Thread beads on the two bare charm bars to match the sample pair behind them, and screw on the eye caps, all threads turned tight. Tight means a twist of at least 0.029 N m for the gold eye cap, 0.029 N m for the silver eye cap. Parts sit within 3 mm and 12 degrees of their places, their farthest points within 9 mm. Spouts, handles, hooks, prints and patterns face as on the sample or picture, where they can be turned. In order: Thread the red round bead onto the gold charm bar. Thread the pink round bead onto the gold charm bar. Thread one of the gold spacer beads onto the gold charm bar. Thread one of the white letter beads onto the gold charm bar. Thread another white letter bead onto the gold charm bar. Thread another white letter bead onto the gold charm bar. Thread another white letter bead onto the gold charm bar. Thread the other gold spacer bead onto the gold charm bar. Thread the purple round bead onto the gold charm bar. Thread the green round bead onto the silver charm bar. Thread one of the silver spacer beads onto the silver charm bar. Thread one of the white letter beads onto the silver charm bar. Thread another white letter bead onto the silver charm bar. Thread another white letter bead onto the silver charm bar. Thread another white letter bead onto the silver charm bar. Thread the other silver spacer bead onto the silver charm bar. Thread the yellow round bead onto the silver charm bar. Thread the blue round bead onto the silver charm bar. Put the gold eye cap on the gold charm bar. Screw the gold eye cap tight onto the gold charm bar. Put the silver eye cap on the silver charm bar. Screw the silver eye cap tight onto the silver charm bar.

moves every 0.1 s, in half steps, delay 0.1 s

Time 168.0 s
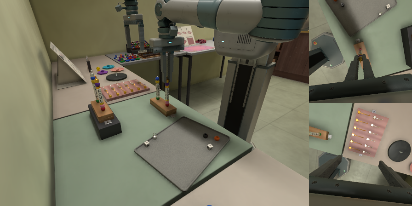C529 R470541490500600500437500577128e498443565 L512563411500600500400500495014e572503351

L502498504502638500500
L502498504502638500500
L502498504502638500500
L504498504500638500500
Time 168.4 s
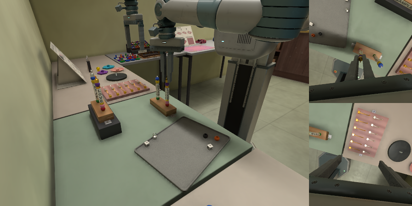C529 R470541490500600500437500577128e498443565 L512563411500600500422500562014e572503351

L504498504500638500500
L504498502500638500500
L504498502502638500500
L504496502502638500500
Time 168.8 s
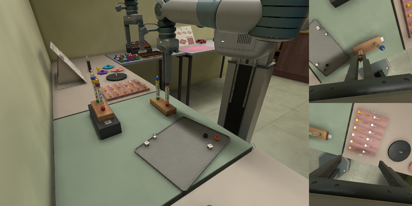C529 R470541490500600500437500577128e498443565 L512563411500600500504500600014e572502351

L504496502500630500500
L504496502500590500500
L504496502500546500500
hold
